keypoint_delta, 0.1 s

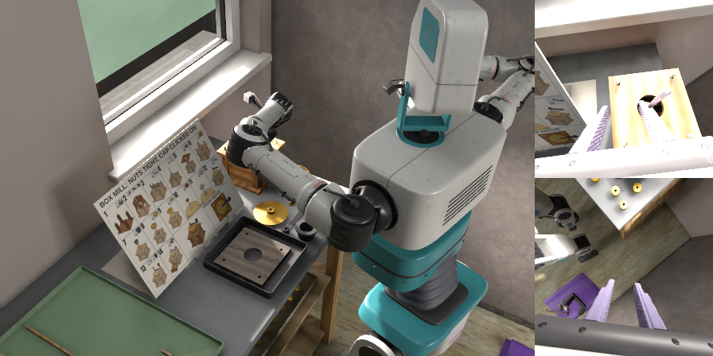R 418 1047 1407, 0 100 0, -15 0 99, 39. L -75 1097 1398, -42 86 28, 52 -3 85, 61. Base. Camera 1215, 0 65 76, 100 0 0

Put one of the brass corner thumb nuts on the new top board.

L509481494 B500500500
